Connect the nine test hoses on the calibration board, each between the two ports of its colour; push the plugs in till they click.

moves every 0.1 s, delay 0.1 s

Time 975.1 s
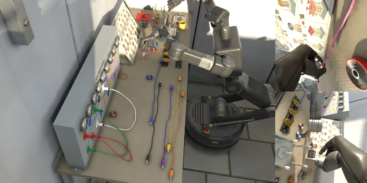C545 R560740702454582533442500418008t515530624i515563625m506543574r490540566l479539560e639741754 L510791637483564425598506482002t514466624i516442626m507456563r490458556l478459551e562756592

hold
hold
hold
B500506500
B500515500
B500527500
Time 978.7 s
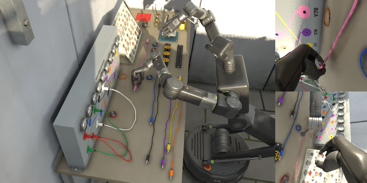C545 R544742618453581535440500420008t515530624i515563625m506543574r490540566l479539560e623741670 L495791551483564425598506483003t512466624i518442625m507455562r490457556l478458551e547756506

R483522513504517502500 L498499482
R482524515504519503500 L498499480
R481525516504520503500 L498499479t503487497i500512496
R480526516504520503500 L498499479
R479526516505520503500e487500496 L498499479
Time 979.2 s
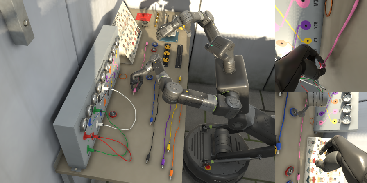C545 R536753626464577552419502441008t515530624i515563625m506543574r490540566l479539560e621743670 L494791542483564425598506483003t512466624i517442625m507455562r490457556l478458551e545756498

R480526516505519503500e486498494 L498499479
R480526516505520503500 L497499479
R480526516504520503500 L497499479
R479527517504520503500 L498500479
R479526517505520503500 L498500479e501498482
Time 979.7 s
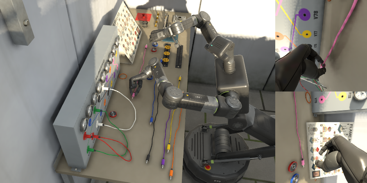C545 R526766635480572567404501471008t515530624i515563625m506543574r490540566l479539560e613742667 L492792532483565425598506483003t513466624i516442626m507455562r490457556l478458551e545756489

R479526517505520503500 L498499479e501498483
R479526517505520503500 L498498479t504487496i502513495e502497482
R480526517504519503500 L498499480
R480523516504518503500 L498499482500501500500
R484519513504515503500 L498499484
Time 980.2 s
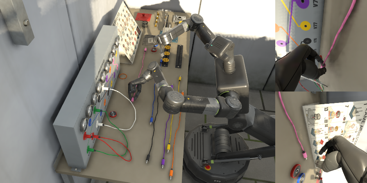C545 R516779645501567575400497504008t515530624i515563625m506543574r490540566l479539560e601744661 L491792523483565425598506483003t514466625i516442625m507455562r490457556l478458551e545755480

R489514509503511502500 L499499488
R495507504 L500498493
R499502502501502501500 L501498497
hold
L501499499
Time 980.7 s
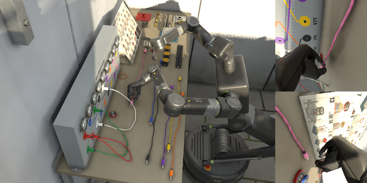C545 R513785649510564576402495517008t515530624i515563625m506543574r490540566l479539560e594747657 L490792519483564426598506482003t514466625i516442625m507455562r490457556l478458551e546755475

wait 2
R501499499
R501504498 Lt501487496
R501510497499501500500
R500519496e493504496
R500524496500501499500e491507495
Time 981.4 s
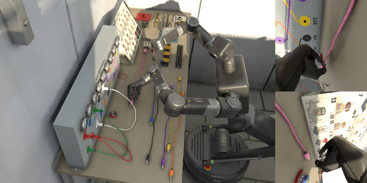C545 R513787648510564576402495517008t515530624i515563625m506543574r490540566l479539560e593748657 L490792519483564425598506482003t514466625i516442625m507455562r490457556l478458551e546755475

R500524497
R501520498500501500500
R501512499
R502506499
hold
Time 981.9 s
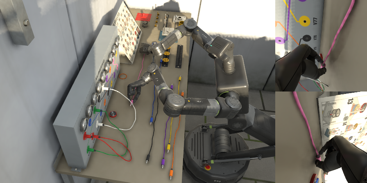C545 R512797647511564576402495519008t515530624i515563625m506543574r490540566l479539560e591751656 L490792519483564425598506482003t514466625i516442625m507455562r490457556l478458551e546755475

R501501500
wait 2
Rt503499500
Rt502504500i500497500
R501499500
R501498500i500496500
Rt502505500i500496500
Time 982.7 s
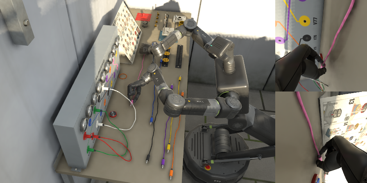C545 R512798647511564576402495519005t513532624i515562625m506543574r490540566l479539560e591751656 L490792519483564425598506482003t514466625i516442625m507455562r490457556l478458551e546755475

Rt502502500i500498500
Rt502505498i501496498r500500499l500500499
Rt503511496i502490496m500500497r500500497l501500497
Rt502508497i501493497
Rt501506499i500495499m500500497r500500497
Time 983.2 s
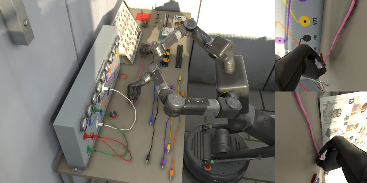C545 R512797647511564576402495519002t514534624i516560625m506543574r490540565l479539559e591751656 L490792519483564425598506482003t514466625i516442625m507455562r490457556l478458551e546755475

R501498499t501507498i500494498m500500497r500500497l500500497
R501495498t502511497i502490497m500500497
R501489497i502489496m500500497r500500497
R500480494500499500500t502512496m500500497r500500497l501501498 L501495499
R499471493m500500497l501501498 L502489500500501500500
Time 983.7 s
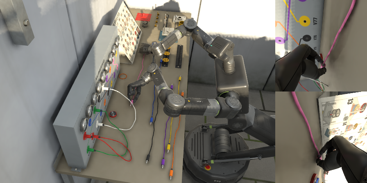C545 R512796647511564576402495519002t514535624i516560625m506544569r490540560l479539555e591751656 L490792519483564425598506482003t514466625i516442625m507455562r490457556l478458551e546755475

R499460491500497499500m500500497r500501498l500501498e501482493 L504476501501502499500e501497500
R499453491500496499500e503479493 L506463502501504499500e506480498
R499446490500495499500t501511497m500501497r499501498l500501499e504477492 L508450502501505499500
R499445490499494498500e505478492 L509443503500506499500
R498444490499493498500 L509441504501507498500
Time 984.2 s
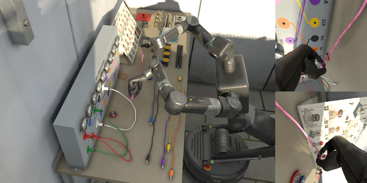C545 R511778643508564576401497514002t514535624i516560625m506544565r490541557l479540552e592743653 L491779520480565427597505478003t514466625i516442625m507455562r490457556l478458551e548748474

R498447489499492497500r500502499l500501499 L509444505501508498500e514467501
R497454486499490497500 L513451506501510497500e516468496
R497462482499487496500 L517460508501512497500t500487496i502512496
R496474478499484495500 L521473509502515496500
R494482474499482494500 L522481511502518496500
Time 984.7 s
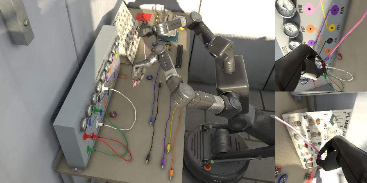C545 R510754637500566575400502499002t514535624i516559625m506545563r490543556l478542551e594733649 L497755523472567431593501463003t513466624i516442625m507455562r490457556l478458551e554734473

R493486474498481494500 L523486511502519495500
R493486473498480494500 L524486512502520495500
R495486474498480494500 L525486512502519495500t503487496
R495488473498479494500 L524487512503520495500
R494494473498480496500t502513496i502488496 L518490513503520496500e503501490
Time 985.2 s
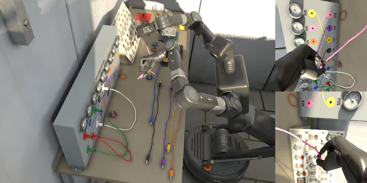C545 R505747625484569571406512467002t514535624i516559625m506545563r490543556l478542551e593732646 L507747529458571444577496436003t512466624i516442625m507455562r490457556l478458551e557732466

R493503473498480497500e495506499 L510494515503520498500
R493514472498480499500t502511496i502489496e496511504 L501498518503520500500t503487496
R494522473498479501500t502513496i502488496e497514509 L494502519504520502500e491521495
R495529473498479503500t502511496i501489496 L490505520505520503500
R494530473499479503500t502512496i501488496 L488506520505520504500t503487496
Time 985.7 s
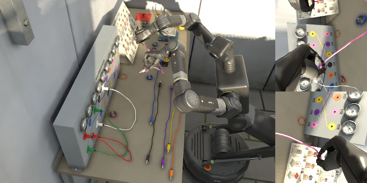C545 R501751611464572560424514437002t514535624i517560625m506545563r490543556l478542551e591735647 L510745538444575465551498414003t512466624i516442625m507455562r490457556l478458551e556736462

R494530472499479503500t502511497i501489497 L487505520505520504500
R494529473498480503500 L487505520505520504500
R494528473498479503500 L486505519505520504500
R494526474499479503500i501489496 L483505518505520504500
R494519475500480504500 L478503515504520505500t504484494i503515494
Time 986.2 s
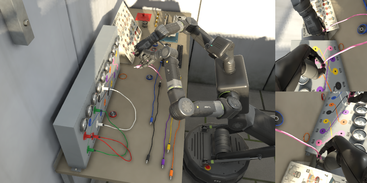C545 R497766597442570542449509414002t514535624i516560625m506545563r490543556l478542551e588746651 L503748549432573492520507402003t513466624i516442625m507455562r490457556l478458551e552746460

R494513476500481505500e492514498 L473502513504520507500t504481493i503518493
R492507478500482505500e493511497 L470502511503518507500t504479492i503520491
R490507482500485505500 L468503509503515506500t505476491i504523490
R485510487501489503500 L470503510502510505500t505474489i505525488
R481515491501494502500 L473505510501506503500t505473488i505526488
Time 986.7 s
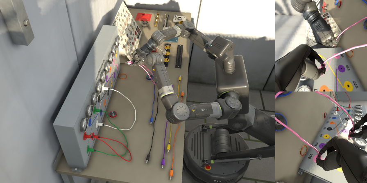C545 R492772586428565522477507403002t514535624i516559625m506545563r490543556l478542551e585753651 L489750557427566518488514402002t513465624i516442625m507455562r490457556l478458551e548756463

R478518494500497501500 L477505511t505476490i504523490e494503520
R479518496 L479505510t504484494i502515494r500499499e496501518
R483514498 L485503508t504489497i501512496
R489509498 L491502506
R495504499 L496501502
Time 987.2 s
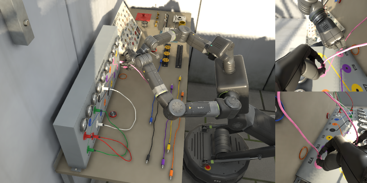C545 R482781582425564518483507402002t514535624i516559625m506545563r490543556l478542551e579758646 L478753562427564522483514402002t513465624i516442625m507455562r490457556l478458551e546758471

Lt503487496
hold
hold
hold
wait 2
L502498501
